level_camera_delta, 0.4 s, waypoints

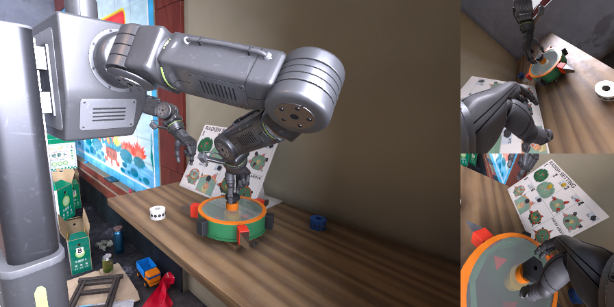R 13 288 749, 0 100 0, 19 0 98, 60, tips 12 3 104, 20 76 106, 6 76 106, -8 34 55, -18 33 48. L -163 246 979, 0 100 -1, -83 1 56, 33, tips 13 -8 104, 13 -70 105, 5 -36 62, -8 -34 55, -18 -33 50. Base. Camera 407, 0 21 98, 100 -2 0

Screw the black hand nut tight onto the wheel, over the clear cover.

R503478498500498500501t500499500i501500500m500501500r500500499l500500502 L500500500500500500499t500499500i500500500m500500499r500500500l500500499 B500500500
